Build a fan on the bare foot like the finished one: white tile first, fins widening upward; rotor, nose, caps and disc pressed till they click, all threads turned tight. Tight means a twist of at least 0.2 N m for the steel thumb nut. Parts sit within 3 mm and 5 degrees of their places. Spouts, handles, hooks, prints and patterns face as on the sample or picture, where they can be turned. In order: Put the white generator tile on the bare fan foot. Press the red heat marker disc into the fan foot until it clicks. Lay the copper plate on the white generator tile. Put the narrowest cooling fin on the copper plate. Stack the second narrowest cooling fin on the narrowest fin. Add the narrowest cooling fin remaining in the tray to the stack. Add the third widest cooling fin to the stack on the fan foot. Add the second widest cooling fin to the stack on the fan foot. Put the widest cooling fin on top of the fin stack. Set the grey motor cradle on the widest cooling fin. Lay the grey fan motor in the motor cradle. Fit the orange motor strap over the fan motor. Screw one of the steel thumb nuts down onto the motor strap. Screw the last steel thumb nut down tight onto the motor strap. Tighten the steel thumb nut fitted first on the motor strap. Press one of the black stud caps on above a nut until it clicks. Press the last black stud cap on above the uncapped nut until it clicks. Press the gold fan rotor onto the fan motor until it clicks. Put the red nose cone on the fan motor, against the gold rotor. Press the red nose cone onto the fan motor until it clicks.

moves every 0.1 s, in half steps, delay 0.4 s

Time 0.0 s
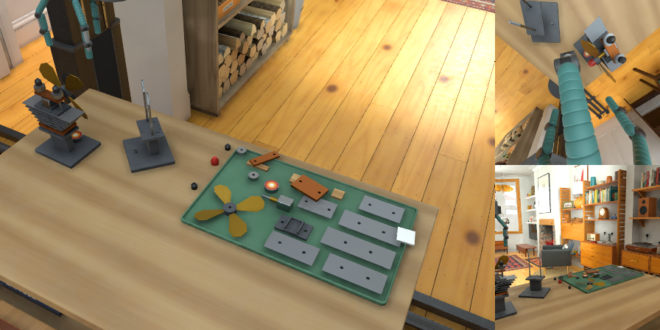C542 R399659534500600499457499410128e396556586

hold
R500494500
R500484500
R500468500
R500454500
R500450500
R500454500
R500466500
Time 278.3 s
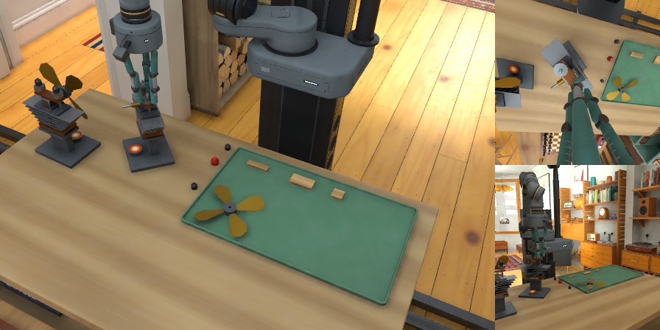C542 R445673504500600500589500546024e477575546

R500500500500488500500
R502500502
hold
hold
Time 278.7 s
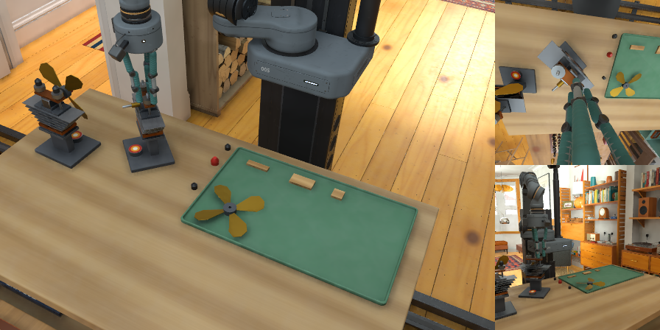C542 R445673504500600500596500529025e478575546

hold
R502500502500510500500
R502500502500520500500
R502500502502522500500
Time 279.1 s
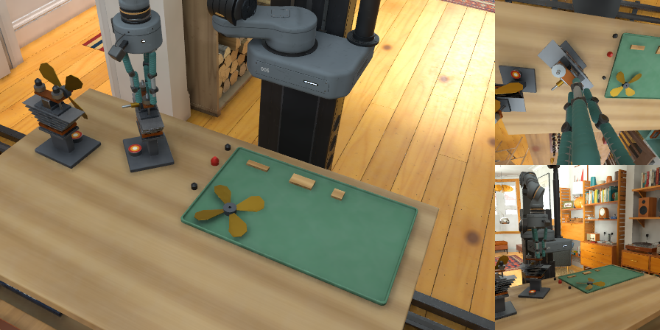C542 R444673504500600500593500538024e478575546

R502500502502522500500
R502500502500520498500
R502500502500518498500
R502500502500516500500
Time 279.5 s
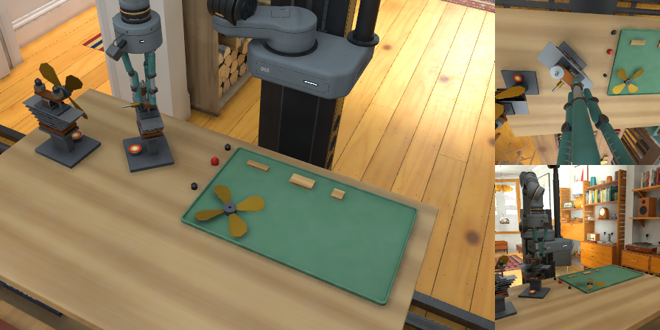C542 R444673504500600499596500529024e478575546

R502500502502514500500
hold
R502500502500506498500
hold
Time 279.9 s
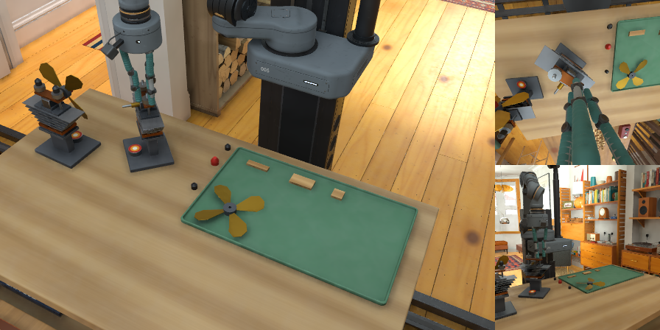C542 R444673504500600499599500517025e478575546

hold
R504500503500502500510
hold
hold
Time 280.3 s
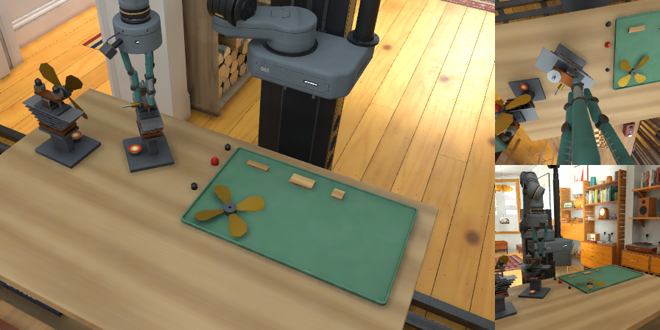C542 R444673504500600500599500513024e478575545

R500500502
hold
hold
R500498498500476500500
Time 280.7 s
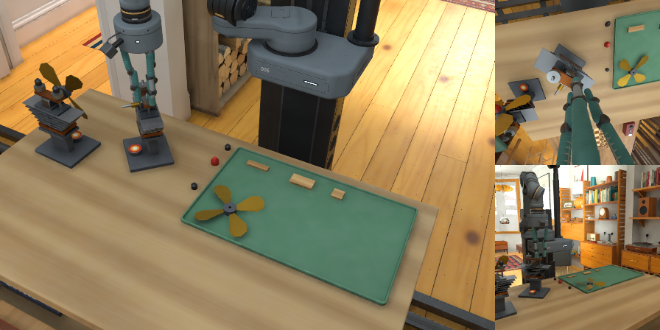C542 R445673504500600499599500512035e478575546

R500492500500432500500
R500484500500402500500
R500478500498394500500
R500476500498392500500
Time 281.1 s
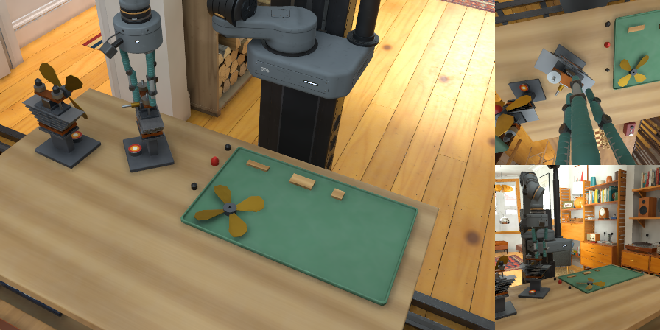C542 R445673504500600500598500519035e478575546

R500476500498394500500
R500482502500392500500
R497490506500392500500
R494494511500392500500
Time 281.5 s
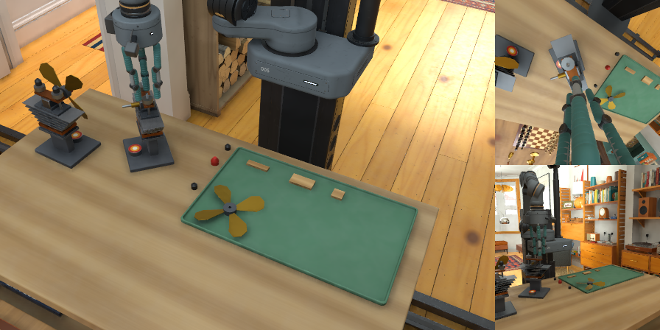C542 R445669504500600500557500582035e479575547

R493498517498394498500e493504517
R492500523498394498500e493504521
R489500529498392500500e497502522
R487500528498392500500
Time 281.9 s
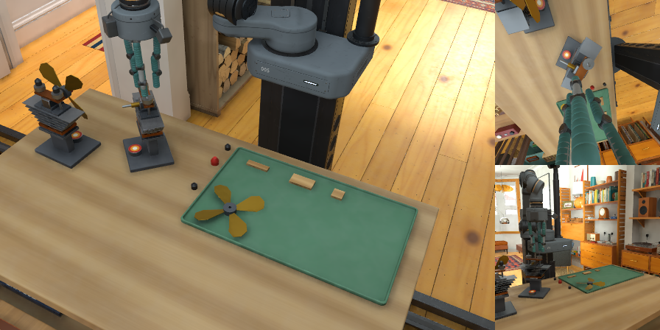C542 R444666505500600500488500599035e479574548

R489500529500392500500
R489500529500394500500
R490500527498394500500
R493502521498392500500
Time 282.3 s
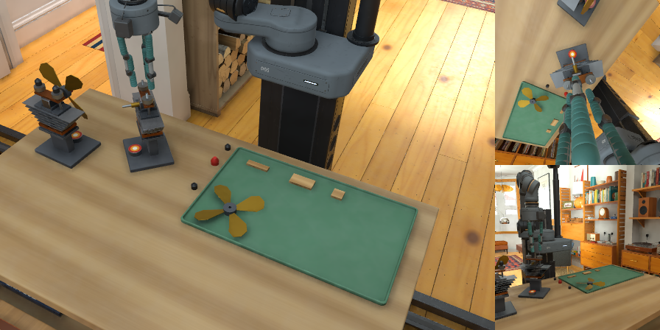C542 R442666511501600500414501551035e478575554

R496504514500392500500
R497508506500392500500
R498516502500392500500
R500522502498394500500
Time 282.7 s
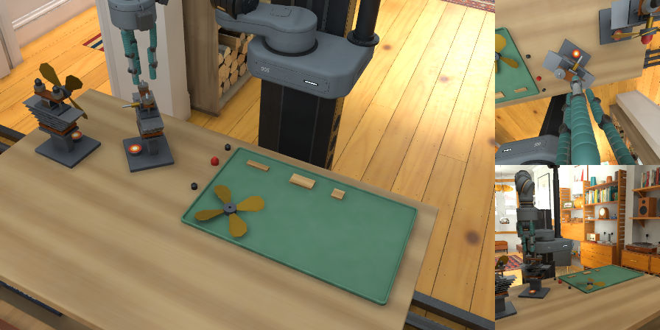C542 R440666516501600499402500482035e478575557

R500526500498394500500
R500524500498394500500
R500518500498392500500
R500510500498416502500
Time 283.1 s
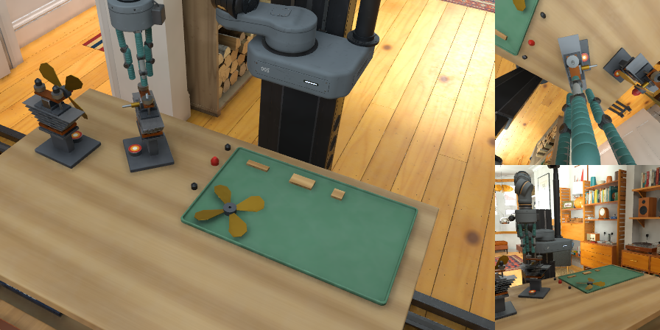C542 R440669517501600500446500416035e478575557

R502502500500460502500
hold
R500500500
hold
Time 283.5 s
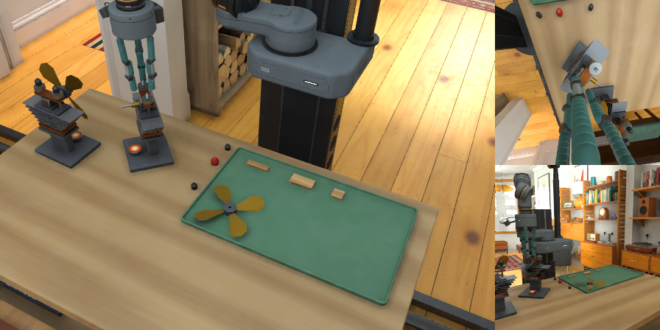C542 R440673517501600500528499404035e476576557

hold
hold
hold
R500500500500524500483e497506504
